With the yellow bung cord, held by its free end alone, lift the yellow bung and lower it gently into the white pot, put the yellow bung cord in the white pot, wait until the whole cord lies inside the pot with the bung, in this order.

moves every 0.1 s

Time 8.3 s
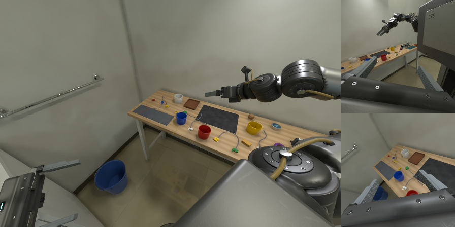C539 R555572379457552574590517540110e639535296 L441580276593509536532532411110e370614203

hold
B503500506
B509500520
R498500501 B515500535
B517501540
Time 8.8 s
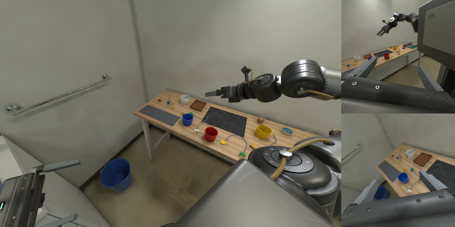C539 R555571379457551574590518541110e640535293 L441580276593509536532532411110e370614205

L497501501 B514500533
B507500515
R504498497 L503498497
hold
R502500499
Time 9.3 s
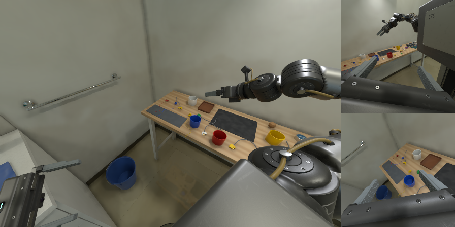C538 R555571379457551574590518540110e638535296 L441580276593509536532533411110e369614204

hold
hold
hold
hold
hold
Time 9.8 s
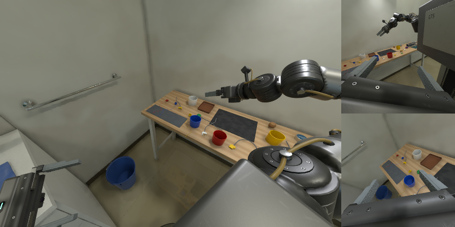C539 R555571379457551574590518540110e638535296 L441580276593509536532532411110e370614204

hold
hold
R500505507499502499497
R500511515499505498488
R497521529497508497500
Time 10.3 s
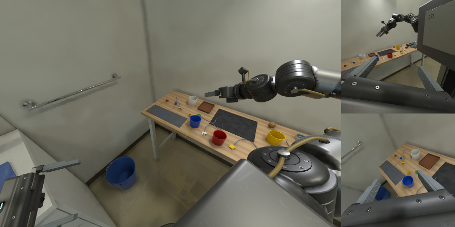C539 R555574383461553575592516536098e637535300 L441580276593509536532532411110e370614204

R492529538496511496487
R484535540495514496500
R480534535496514496490
R483525521497511497500
R489514508498507498500
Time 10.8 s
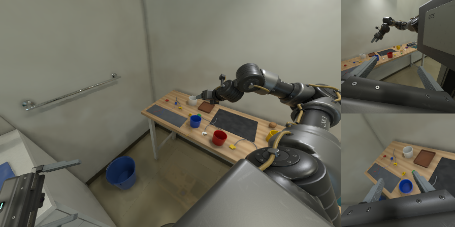C539 R548589398479560577598513517079e623553330 L441580276593509536532532411110e370614203

R493506501499504499500e481517522
R493506499499503499500e485504516
R492506501500503499500e487495514
R491507502500503499500e488491512 Le500499499
R492507501499503499500e488488511 Le498500500
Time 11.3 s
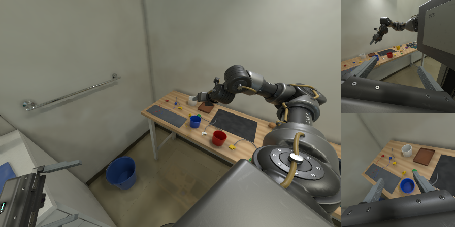C539 R544593399484561577599512512079e615556339 L441580276593509536532532411110e370614203

R494507500499503499500e488486511
R494506500499503499500e487485510
R494507501499503499500e487485510
R492508501499504499490e483482512
R487513498498505499500e472473518
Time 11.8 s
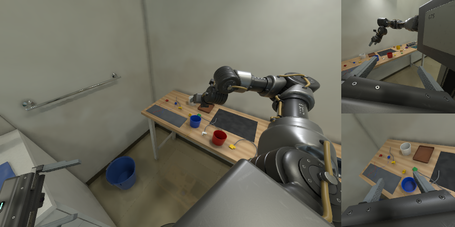C539 R540596399489563577599511505079e608548344 L441580276593509536532532411110e369614203

R483516495497507499500e458464523
R481518493497508498500e447459525
R479521490497509497490e432456525
R476527483497512497500e409454526
R475531476496514497490e390461521
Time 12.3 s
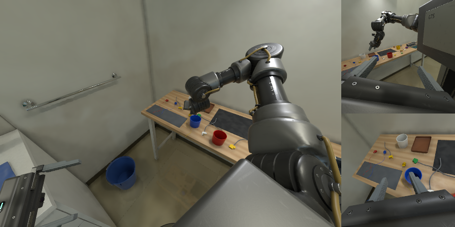C539 R529607393503567575599507489052e578528356 L441580276593509536532532411110e369614203

R477533469496516498500e383475511
R480535463496517498490e387490502
R486537459496517498500e399507496
R490539459495517498495e416521492
R492542466496518499500e436531493
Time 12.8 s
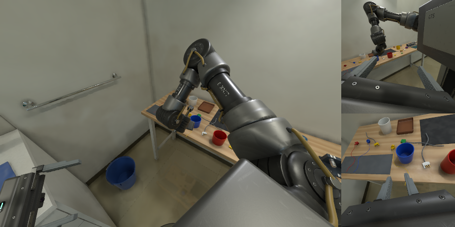C539 R522625375526571566592502461034e526525357 L441580276593509536532532411110e370614203

R493545475496518499500e454536495
R498546488496517500500e474537499
R503542499497514500500e493533505
R506530506498508500500e505526507
R505518507e509517506
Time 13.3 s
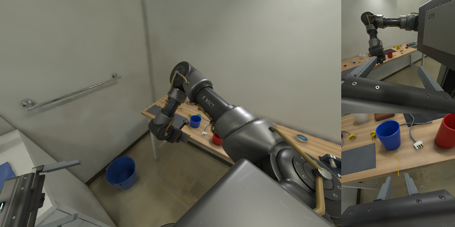C539 R522645372540573555581499441034e514543357 L441580276593509536532532411110e370614203

R503507505
hold
hold
hold
R501500500500500500497
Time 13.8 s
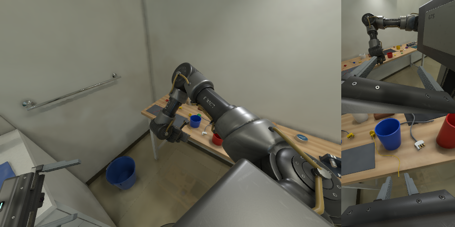C539 R522645373540573555581500442034e516544358 L441580276593509536532532411110e370614203

R502502501
R503504502500501500497
R504507504
R506509506501500501497
R507510507e511510505
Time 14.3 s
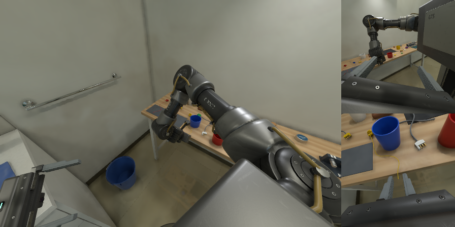C539 R524648375540573556581500441026e517546359 L441580276593509536532532411110e370614203

R506510507500500501497e512511505
R504508506
R502505504500500500500
hold
hold
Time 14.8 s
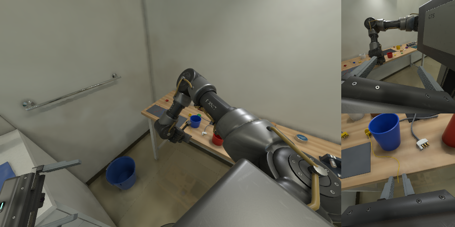C539 R526651377540573555581500441023e521550360 L441580276593509536532532411110e370614203

hold
R500500500500500500497
hold
hold
R500500499500500500497
hold
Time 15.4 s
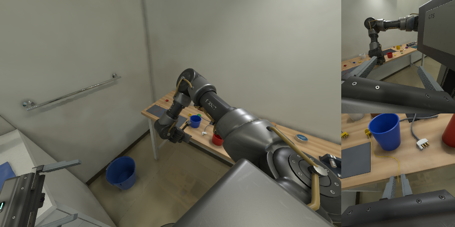C539 R526651377540573555581500441017e521550360 L441580276593509536532532411110e370614203

R501500500500500500497
hold
R500500500500500500497
hold
R500500500500500500497
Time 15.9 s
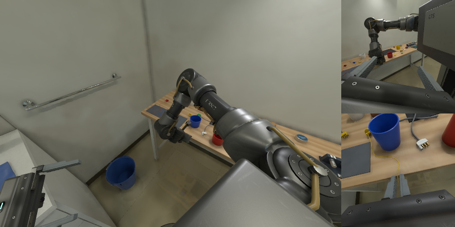C539 R526651377540573555581500441011e521550360 L441580276593509536532532411110e370614203

hold
R500500500500500500497
hold
hold
hold
hold
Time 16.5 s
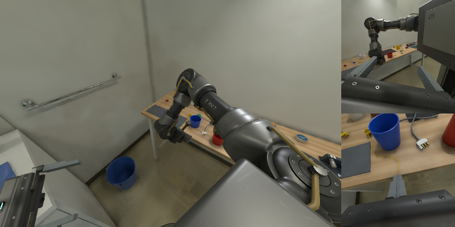C539 R526651377540573555581500441000e521550360 L441580276593509536532532411110e370614203

R500494502500498500500
R500485505501496500500
R500472512501493500500
R500462520502491499500
R500459528502490499500
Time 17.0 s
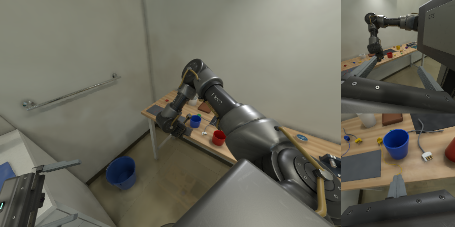C539 R526640383534572560587501450000e526541361 L441580276593509536532532411110e370614203

R501462534502490499500
R502466538502490500500
R504469540502490500500
R505470542502490500500e551487500
R507472542502490499500e555497500
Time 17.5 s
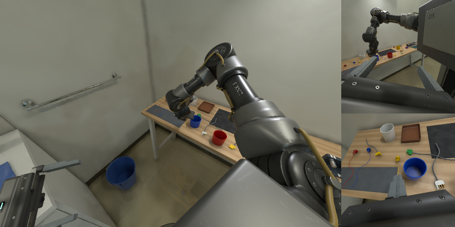C539 R527623402524570567594501465000e546529361 L441580276593509536532532411110e370614203

R510473542502490499500e561504498
R513473541502489500500e561512496
R514470539502489500500e560513493
R515467536503490500500e555512490
R514463532503490499500e548511488
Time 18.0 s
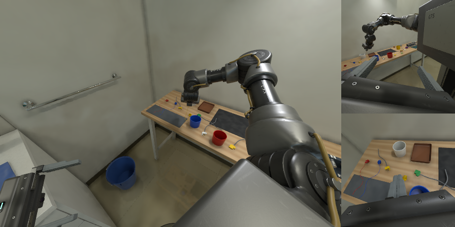C539 R533609422512568573598501482000e575533359 L441580276593509536532532411110e370614203

R513460527502490499500
R509455520502489499500
R505452512502489500500
R502452505502490500500
R501454503502491500500
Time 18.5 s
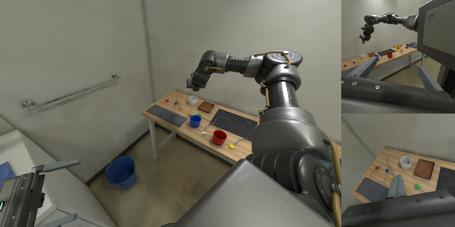C539 R536586429500565576600501500000e591531352 L441580276593509536532532411110e370614203

R502457511502494499500
R506459520
R507461526e493483498
R508465528
R510473533
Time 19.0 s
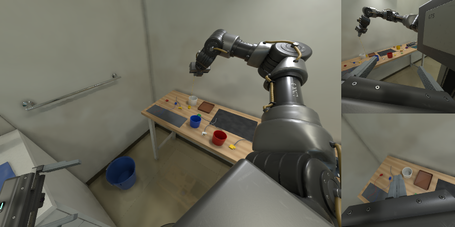C539 R540567440497564576600500504000e590525350 L441580276593509536532532411110e370614203

R513485538500500500500
R514494546
R515499550
R514500544
R511500535
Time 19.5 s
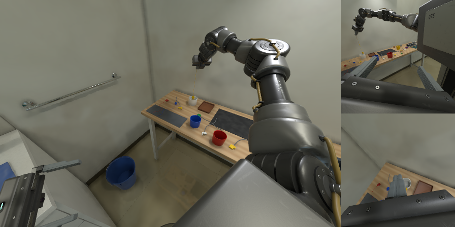C539 R546564462497565576600500504000e579525355 L441580276593509536532532411110e370614203

R509500529
R509500526
R507500522
R505500518
R502500510
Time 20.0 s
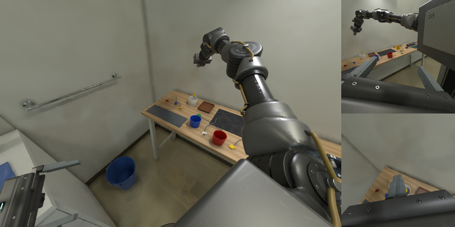C539 R550564473497565576600500504000e563527359 L441580276593509536532532411110e370614203

hold
hold
hold
hold
hold
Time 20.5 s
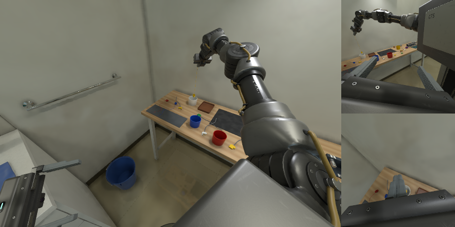C539 R550564474497564576600500504000e562528360 L441580276593509536532532411110e370614203

hold
hold
hold
hold
hold
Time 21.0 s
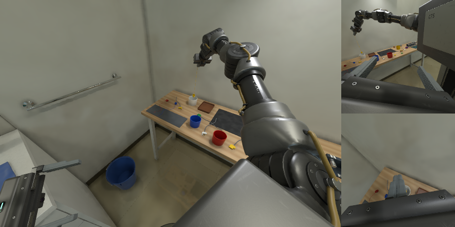C539 R550564474497564577600500504000e562528360 L441580276593509536532532411110e370614203

hold
hold
hold
hold
hold
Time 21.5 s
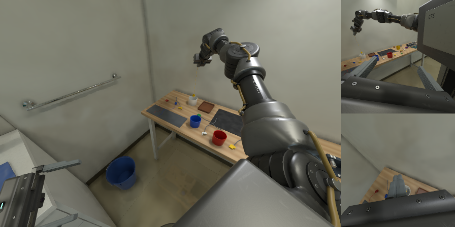C539 R550564474497564577600500504000e562528360 L441580276593509536532532411110e370614203

hold
hold
hold
hold
hold
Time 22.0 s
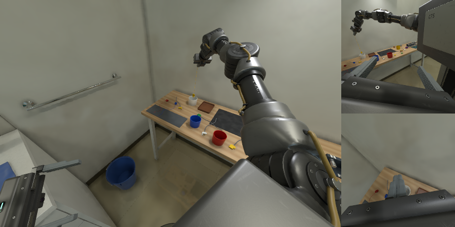C539 R550564474497564577600500504000e562528360 L441580276593509536532532411110e370614203

hold
hold
hold
hold
hold
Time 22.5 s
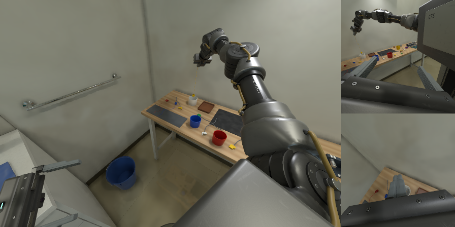C539 R550564474497564577600500504000e562528360 L441580276593509536532532411110e370614203

hold
hold
hold
hold
hold
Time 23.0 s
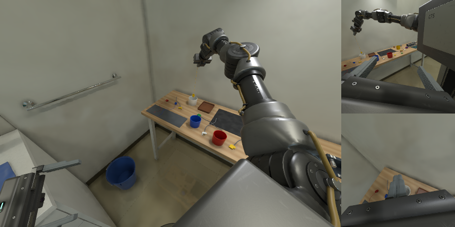C539 R550564474497564577600500504000e562528360 L441580276593509536532532411110e370614203

hold
hold
hold
hold
hold
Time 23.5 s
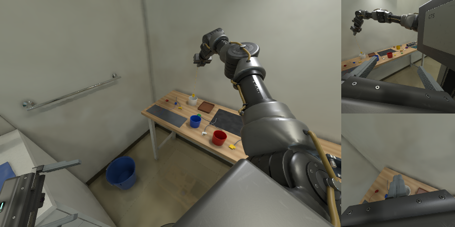C539 R550564474497564577600500504000e562528360 L441580276593509536532532411110e370614203

hold
hold
R500507502
R500514504
R500519506
R500519506
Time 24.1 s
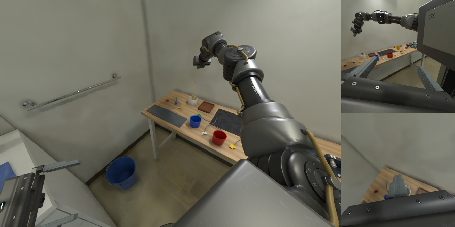C539 R550568475497564576600500504000e561530361 L441580276593509536532532411110e370614203

R500519505
R499518504
R500518502
R500518501
R501516500
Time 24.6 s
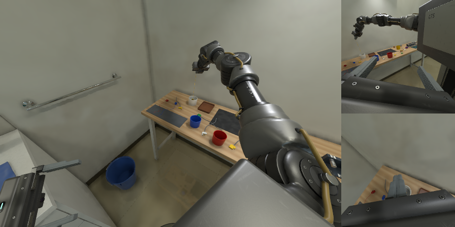C539 R550578477497564576600500504000e561536362 L441580276593509536532532411110e370614203

R500514500
R500514499
R500514499
R500513500
R500513500
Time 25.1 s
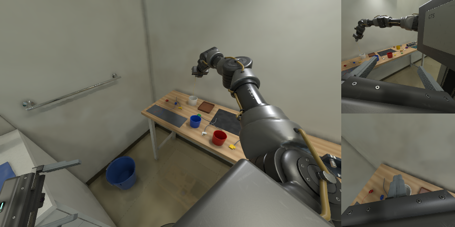C539 R550585477497564577600500504000e563539362 L441580276593509536532532411110e370614203

R500516500
R500520500
R500530500501500500500
R500541500
R500546501
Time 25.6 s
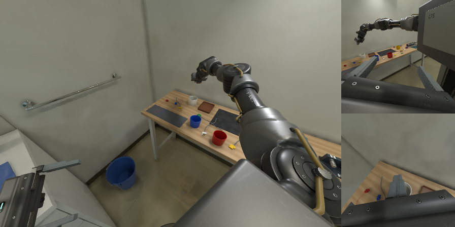C539 R550598477498564577600500503000e566546363 L441580276593509536532532411110e370614203

R500547501501500500500
R500547500
R500547500501500500500
R500546500501500501500
R500546500502499500500
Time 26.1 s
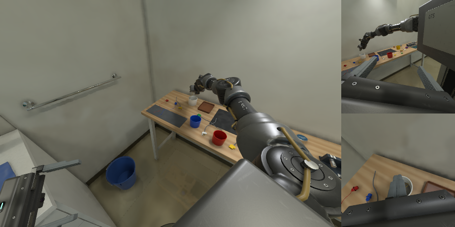C539 R550621477497563578600500503000e563561364 L441580276593509536532532411110e370614203

R500542500
R500534500501500500500
R499524500
R499515499
R500506500
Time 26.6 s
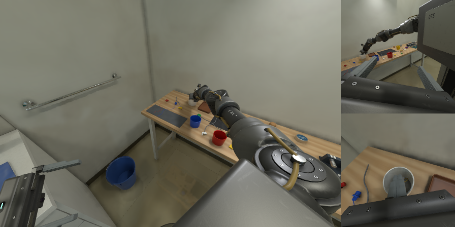C539 R550637477497562579600500504000e556575363 L441580276593509536532532411110e370614203

hold
hold
hold
R500500499500500500516
hold
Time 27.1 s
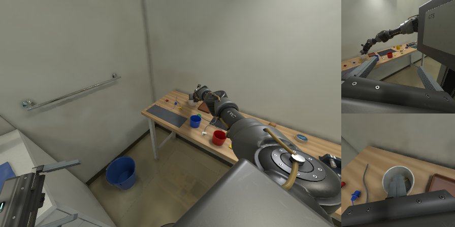C539 R550638477497562579600500504000e555575362 L441580276593509536532532411110e370614203

hold
hold
hold
R500494500
R500486498500500500540
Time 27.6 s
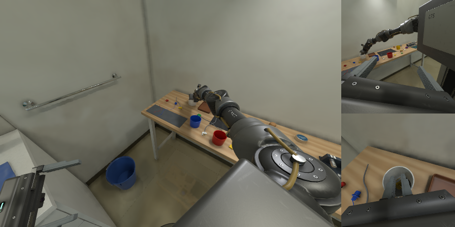C539 R550636477497562579600500504023e556574362 L441580276593509536532532411110e370614203

R500473494500500500540e531467502
R501461489500500500540e539455499
R501453484e543455495
R501452481e539461492
R500454479e535466490
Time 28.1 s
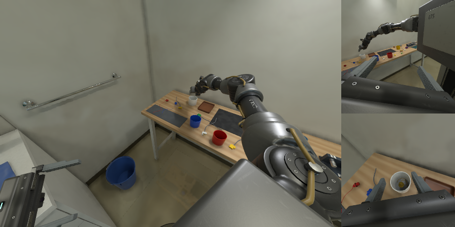C539 R550616470497561579600500504070e574556362 L441580276593509536532532411110e370614203

R500455477e533469487
R501463478e528478488
R501474484e518486492
R500487491
R499495497
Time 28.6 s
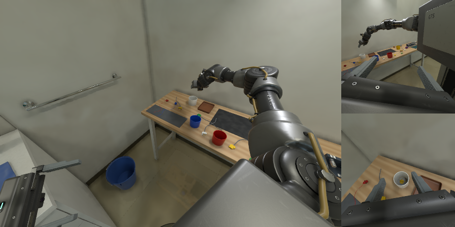C539 R550603462497562579600500504070e586546357 L441580276593509536532532411110e370614203

R500499500500500500500
hold
hold
R500500499
hold
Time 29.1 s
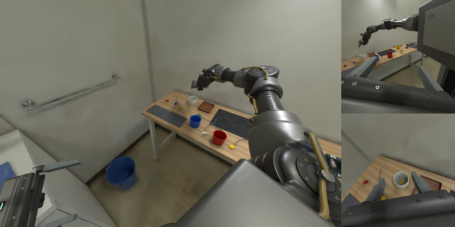C539 R550603462497561579600500504070e586545357 L441580276593509536532532411110e370614203

hold
hold
hold
hold
hold
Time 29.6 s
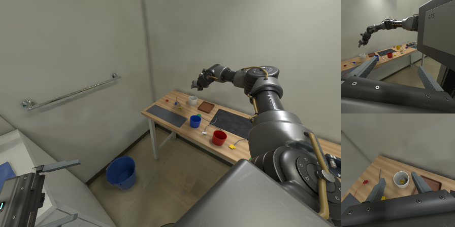C539 R550603462497562579600500504070e586545357 L441580276593509536532532411110e370614203

hold
hold
hold
hold
